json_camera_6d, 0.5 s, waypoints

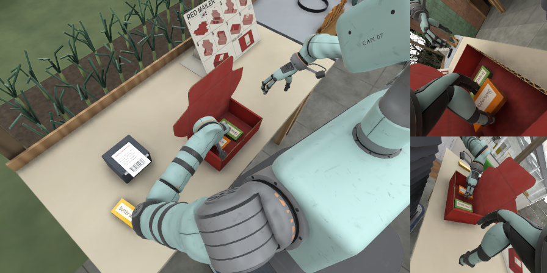R 266 -176 937, -4 54 84, -98 12 -13, 70, tips 13 -2 104, 18 81 106, 3 81 105. L 48 7 929, -20 41 89, -66 62 -43, 52, tips 13 -5 105, 18 -70 106, 4 -70 105. Base. Camera 829, 3 -54 -84
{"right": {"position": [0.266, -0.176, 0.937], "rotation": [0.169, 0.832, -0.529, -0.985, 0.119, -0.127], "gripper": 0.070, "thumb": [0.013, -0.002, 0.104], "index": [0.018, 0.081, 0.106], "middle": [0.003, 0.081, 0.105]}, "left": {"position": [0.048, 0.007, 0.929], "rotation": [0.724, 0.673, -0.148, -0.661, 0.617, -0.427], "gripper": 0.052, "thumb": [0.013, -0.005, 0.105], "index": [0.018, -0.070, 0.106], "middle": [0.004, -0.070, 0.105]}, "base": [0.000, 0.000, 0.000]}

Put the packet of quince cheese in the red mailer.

{"right": {"position": [0.266, -0.176, 0.938], "rotation": [0.168, 0.832, -0.529, -0.985, 0.119, -0.127], "gripper": 0.070, "thumb": [0.013, -0.002, 0.104], "index": [0.018, 0.081, 0.106], "middle": [0.003, 0.081, 0.105]}, "left": {"position": [0.046, 0.021, 0.951], "rotation": [0.725, 0.673, -0.146, -0.660, 0.619, -0.426], "gripper": 0.038, "thumb": [0.013, -0.012, 0.105], "index": [0.018, -0.066, 0.106], "middle": [0.004, -0.068, 0.105]}, "base": [0.000, 0.000, 0.000]}
